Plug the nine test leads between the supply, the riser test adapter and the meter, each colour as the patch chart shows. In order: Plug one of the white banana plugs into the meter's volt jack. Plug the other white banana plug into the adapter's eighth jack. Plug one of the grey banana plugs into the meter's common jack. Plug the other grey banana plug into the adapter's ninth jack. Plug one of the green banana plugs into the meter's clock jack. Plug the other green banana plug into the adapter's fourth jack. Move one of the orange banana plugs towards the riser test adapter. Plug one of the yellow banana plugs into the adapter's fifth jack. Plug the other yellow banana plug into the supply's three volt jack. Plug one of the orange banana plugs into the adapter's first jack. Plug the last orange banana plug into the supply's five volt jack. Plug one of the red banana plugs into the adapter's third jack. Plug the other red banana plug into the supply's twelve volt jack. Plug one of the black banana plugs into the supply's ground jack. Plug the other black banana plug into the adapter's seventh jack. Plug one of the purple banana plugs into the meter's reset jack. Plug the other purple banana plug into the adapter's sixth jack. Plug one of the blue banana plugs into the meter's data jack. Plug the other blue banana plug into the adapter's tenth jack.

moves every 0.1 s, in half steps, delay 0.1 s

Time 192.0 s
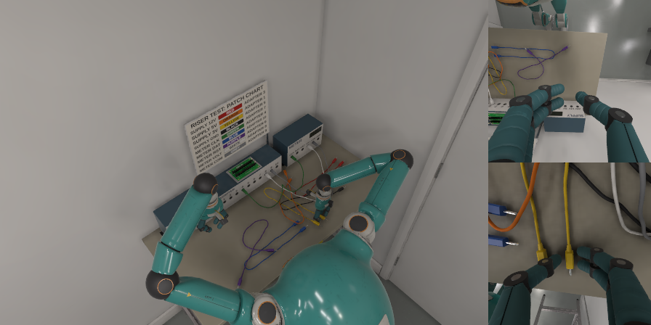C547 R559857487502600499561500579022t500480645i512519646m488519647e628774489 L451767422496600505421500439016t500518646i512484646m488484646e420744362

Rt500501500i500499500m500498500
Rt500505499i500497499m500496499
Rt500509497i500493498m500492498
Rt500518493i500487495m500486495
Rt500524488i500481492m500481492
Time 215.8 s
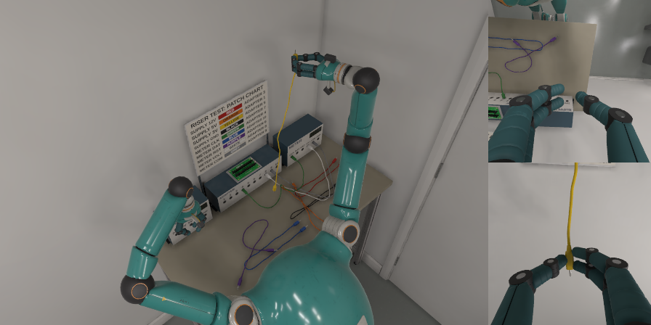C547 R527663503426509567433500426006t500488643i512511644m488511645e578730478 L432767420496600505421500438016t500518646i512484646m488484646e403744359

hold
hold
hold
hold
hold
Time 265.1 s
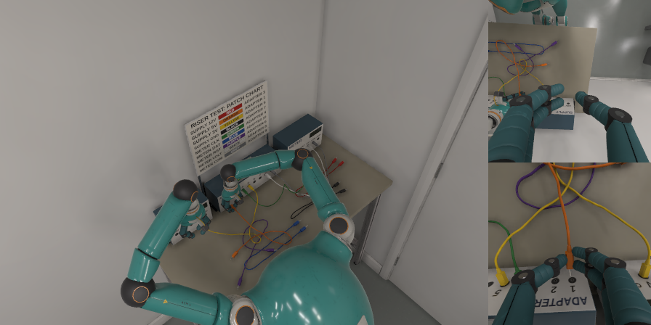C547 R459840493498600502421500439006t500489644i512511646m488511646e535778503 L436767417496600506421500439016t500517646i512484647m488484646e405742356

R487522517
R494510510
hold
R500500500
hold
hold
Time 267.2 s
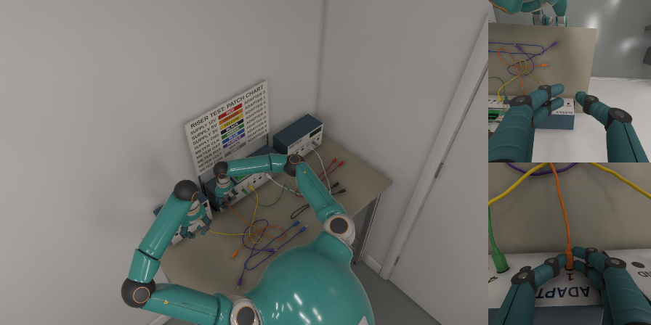C547 R452844502499600501422500437006t500488645i512511646m488511646e527784501 L437767417496600506421500439016t500517646i512484647m488484646e405742356

R487500519506500504500
hold
R487500519502504502500
R491500514
R496500506e502490500
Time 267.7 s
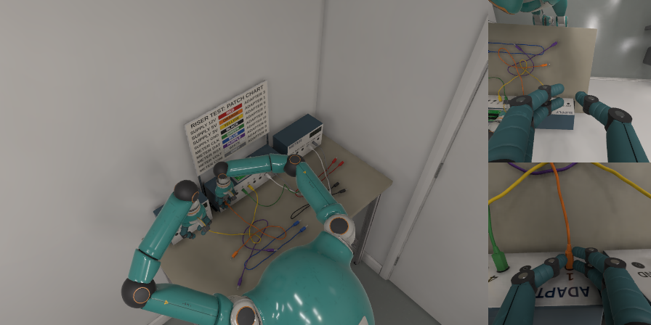C547 R452844502498600502423500437006t500488645i512511646m488511646e527784501 L437767417496600506421500439016t500517646i512484647m488484646e405742356

R498500504
R498500502
R498500502500502500500
hold
hold
Rt500514494i500489496m500489496 Lt500503500i500497500m500497501
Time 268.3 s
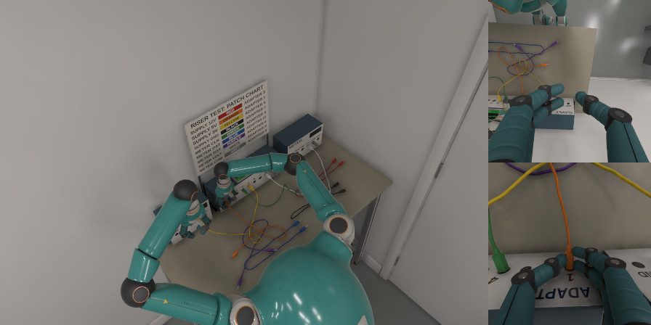C547 R452844502498600503422500438006t500488645i512511646m488511646e528783501 L436767417496600506421500439016t500517646i512484647m488484646e405742356

Rt500501500i500499500m500499500
Rt500499500i500501500m500501500 Lm500497500
Rt500498500i500503500m500503500
Rt500498499
hold
Rm500502500
Rm500503500
hold
Rm500503500
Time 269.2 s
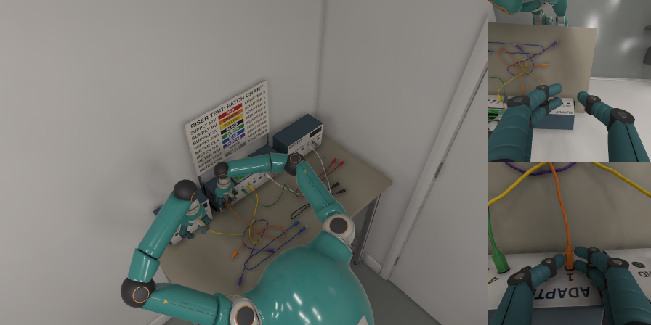C547 R452844502498600503422500438012t500485644i512515646m488514646e528783501 L436767417496600506421500439022t500520646i512481647m488481646e405742356

R502486498
R506460492
R519438479m500502500
R536432464t500499501i500501500
R550428460
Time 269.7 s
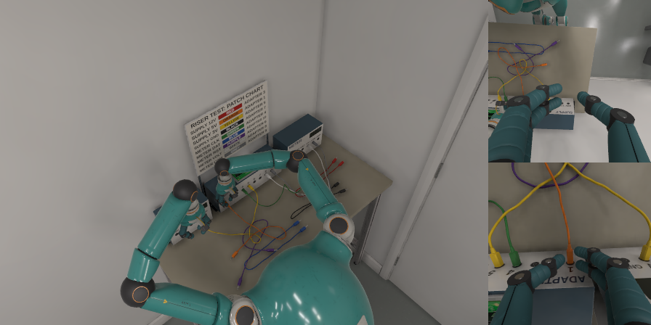C547 R456833497497600503422500438014t500484645i512515646m488517646e532777502 L436767417496600506421500439022t500520646i512481647m488481646e405742356

R558426465500500500500t500498501i500501500m500500501e548452504
R561424471i500501500 L504510506500492500500
R563424473500500500500 L511530515500476500500
R563424475 L519552523498460500500
R563422475500502500500 L525564529498448500500
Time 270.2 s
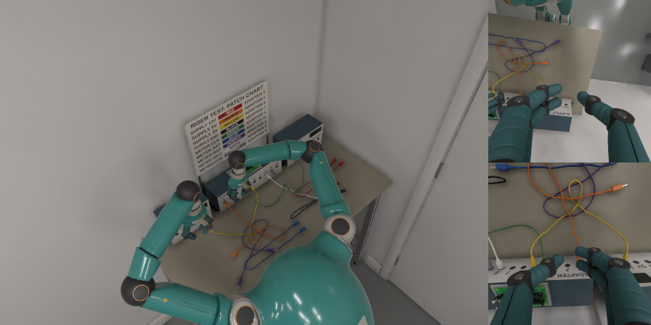C547 R471814489496600504422500438017t500483645i512516646m488517647e544767503 L438772419495600505429500429022t500520646i512481647m488481646e405742357

R563424475 L528572533500442500500
R563424475 L528574535500440500500
R563424473500500498500e545462486 L528574535500440500500
R561424473e545462484 L528574535500438500500e512496539
R561424475500500500500e543464482 L528574533500438498500e514496541
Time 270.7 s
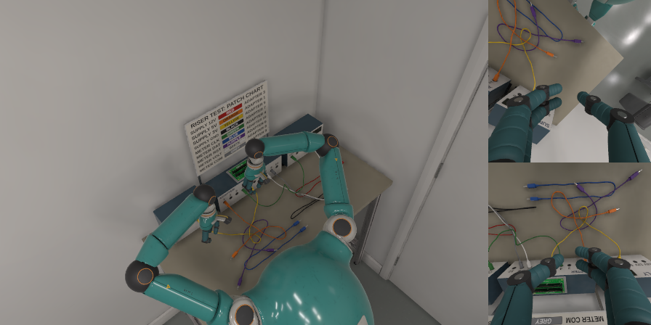C547 R489793482496600505421500439017t500483645i512516646m488517647e558758501 L446792429494600501477499403022t500520646i512481647m488481646e406742367

R563424475502500500500e549458476 L528574533502438498500e514498543
R561424475e545460474 L528574535502438500500
R557430475e535472480 L528576533502440500500
R549440480e527480483 L528576535502440498500
R539454484500500500500 L528574535502440498500
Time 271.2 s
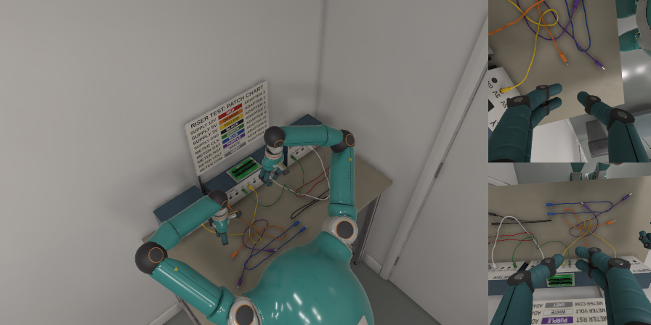C547 R506771475496600506421500439017t500483645i512516646m488517647e571747494 L455815439496600498540500408022t500520646i512481647m488481646e411742383

R525470489 L526578533502440500500
R510486496 L527582531502442500500
L521586525502454500500e520518553
L511588517502470500500e514524547
L506578508502484500500e506526536
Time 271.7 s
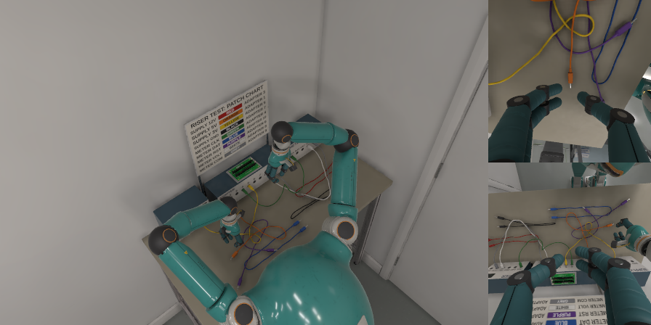C547 R509767474496600506421500439017t500483645i512516646m488517647e573746493 L460835447498600497575500434022t500520646i512481647m488481646e416746396

L502564502e501526526
L500542500e499518516
hold
L500502498
hold
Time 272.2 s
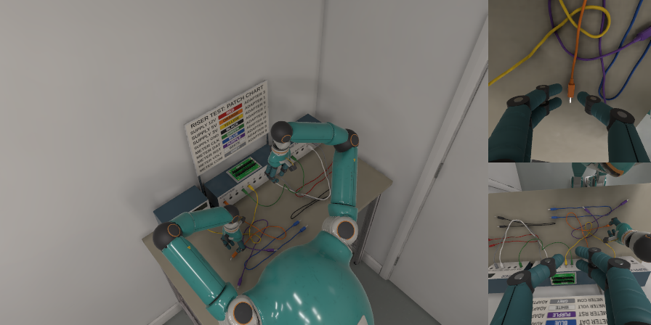C547 R509767474496600506421500439017t500483645i512516646m488517647e573746493 L461848447498600498578500437022t500520646i512481647m488481646e417751403

hold
L500510498
L500522496
L500530494
L500530496
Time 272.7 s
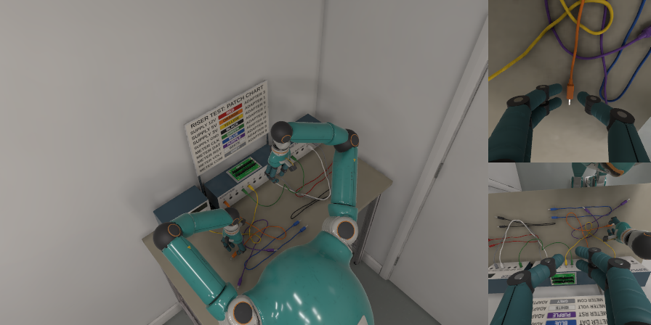C547 R509767474496600506421500439017t500483645i512516646m488517647e573746493 L461852446498600498578500437022t500520646i512481647m488481646e417753404

L500524496500502500500
L500520498
L500516500
L498512500
hold
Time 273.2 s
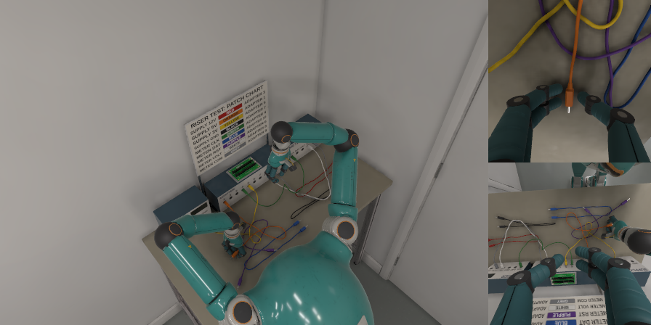C547 R509767474496600506421500439017t500483645i512516646m488517647e573746493 L461856446498600498577501437022t500520645i512481646m488481646e417755406

L500510500
hold
hold
L500510500500500500500t500495500i500504500m500505500
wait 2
Lt500496500i500504500m500505500
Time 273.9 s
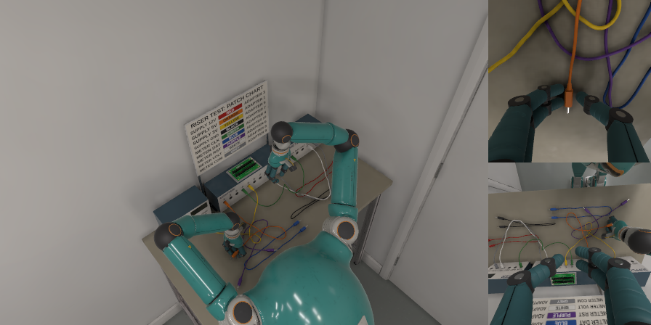C547 R509767474496600506421500439017t500483645i512516646m488517647e573746493 L461856446499600499577500437016t500517645i512484646m488485646e416755406

Lt500496500m500505500
Lt500496500i500503501m500505500
L496510500t500496500i500503501m500505500
Lt500501500i500504501m500502500
Li500504500m500499500
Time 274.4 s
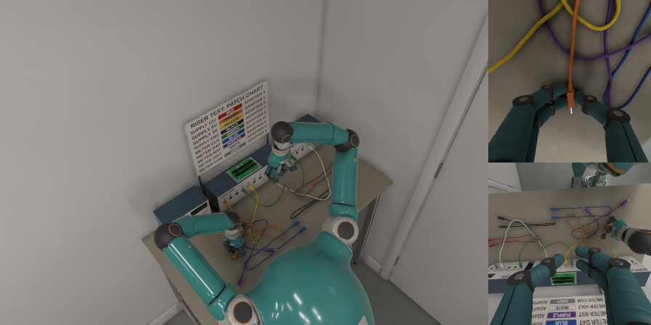C547 R509767474496600506421500439017t500483645i512516646m488517647e573746493 L461856446499600499577500437010t500516646i512488647m488490647e416755406

Lt500489496i500506498m500508497
Lt500478490i500512494m500515493
Lt500471485i500518491m500521489
Li500519491m500521489
Lt500475486
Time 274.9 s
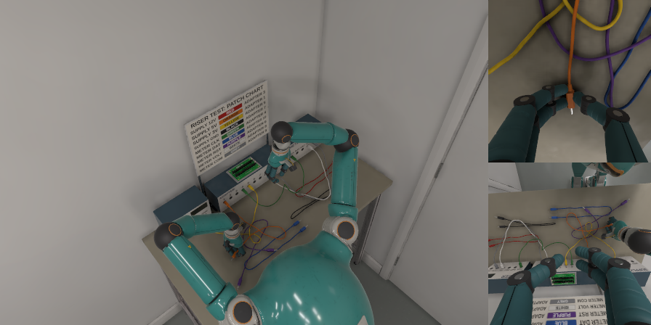C547 R509767474496600506421500439017t500483645i512516646m488517647e573746493 L461856446498600499578501437005t500513644i512490645m488491646e416755406

Li500519491
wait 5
L500494498
L500468498e503478486
L498436500500502500500t500478488i500517492m500520490e501464472
L498414500500504500500t500483492i500513494m500515493e496462462
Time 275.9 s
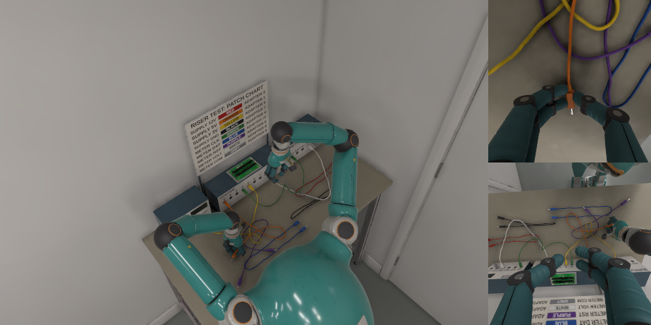C547 R509767474496600506421500439017t500483645i512516646m488517647e573746493 L461851446498600499577501437005t500512644i512490646m488491646e417751402

L488422505498518500500e490474463
L473448513498540500500t500482491i500514494m500516492e483494473
L463472518498554498500t500479489i500517492m500518491e477510481
L459488520500558498500t500483492i500513494m500515493e477518487
L459500518500558500500t500480490i500515493m500517491
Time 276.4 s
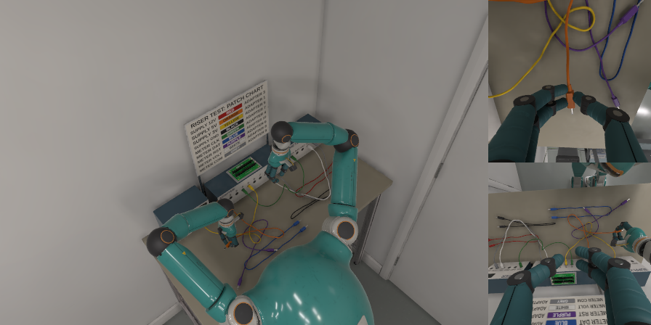C547 R509767474496600506421500439017t500483645i512516646m488517647e573746493 L455836449498600499554500416005t500513644i512490646m488491646e412750395

L459500518500560500500t500483492i500513494m500515493
L459500518500560500500
L459500520500558500500t500482491i500515493m500516492
L459500518500558500500t500483492i500513494m500515493e486516493
L459500518500560500500e488514493
